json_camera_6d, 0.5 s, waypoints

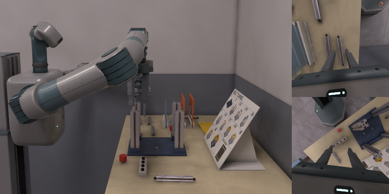R -30 19 1446, 0 98 20, 69 -14 71, 64. L -36 106 2168, 0 98 20, -100 1 -6, 42. Base. Camera 580, 0 -98 -20
{"right": {"position": [-0.030, 0.019, 1.446], "rotation": [-0.727, -0.137, 0.673, 0.687, -0.144, 0.713], "gripper": 0.064}, "left": {"position": [-0.036, 0.106, 2.168], "rotation": [0.062, 0.196, -0.979, -0.998, 0.012, -0.060], "gripper": 0.042}, "base": [0.000, 0.000, 0.000]}

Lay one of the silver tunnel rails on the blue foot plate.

{"right": {"position": [-0.030, 0.019, 1.446], "rotation": [-0.727, -0.137, 0.673, 0.687, -0.144, 0.712], "gripper": 0.064}, "left": {"position": [-0.037, 0.141, 2.176], "rotation": [0.072, 0.203, -0.977, -0.997, 0.016, -0.070], "gripper": 0.042}, "base": [0.000, 0.000, 0.000]}
